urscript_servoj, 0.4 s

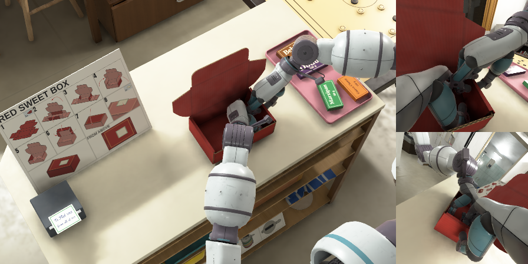R joints 85 45 -78 92 108 -50 -58, 700 -81 46, 4 17 -98, 5 98 17, 1, tips 24 42 132, 27 73 135, 8 55 83. L joints 46 22 -37 104 32 -61 50, 696 -53 12, -5 -56 -83, -100 7 1, 15, tips 25 -33 133, 26 -83 135, 9 -54 93. Torso joints 486. Base. Camera -32 662 1627, 42 -29 -86, -55 -84 1
servoj([1.4755, 0.7839, -1.3580, 1.6010, 1.8832, -0.8734, -1.0076]) # right
rq_move(252) # right
set_thumb([0.024, 0.042, 0.132]) # right
set_index([0.027, 0.073, 0.135]) # right
set_middle([0.008, 0.055, 0.083]) # right
servoj([0.8005, 0.3805, -0.6478, 1.8225, 0.5601, -1.0593, 0.8755]) # left
rq_move(223) # left
set_thumb([0.025, -0.033, 0.133]) # left
set_index([0.026, -0.083, 0.135]) # left
set_middle([0.009, -0.054, 0.093]) # left
set_torso([0.486])
set_base([0.000, 0.000, 0.0000])

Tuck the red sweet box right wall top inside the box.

servoj([1.4152, 0.7815, -1.3086, 1.5585, 1.9717, -0.8733, -1.1079]) # right
rq_move(255) # right
set_thumb([0.025, 0.049, 0.130]) # right
set_index([0.029, 0.067, 0.132]) # right
set_middle([0.009, 0.056, 0.080]) # right
servoj([0.8033, 0.3464, -0.6528, 1.8077, 0.5455, -1.0488, 0.8870]) # left
set_middle([0.009, -0.054, 0.092]) # left
set_torso([0.484])
set_base([0.000, 0.000, -0.0002])
